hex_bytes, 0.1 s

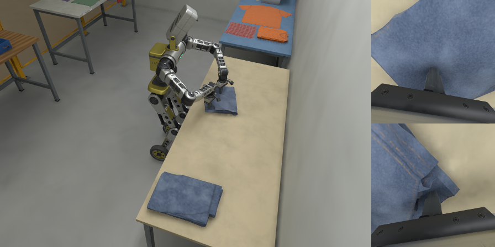R 252 1384 1548, 0 100 0, -57 1 -82, 0. L 364 1378 1735, 1 100 -1, -69 0 -72, 0. Base. Camera 2205, 3 72 70, 100 -4 0

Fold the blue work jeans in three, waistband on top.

81380980680080A7D2FFF7EF8137FE7FE7F77D4FF5800800800
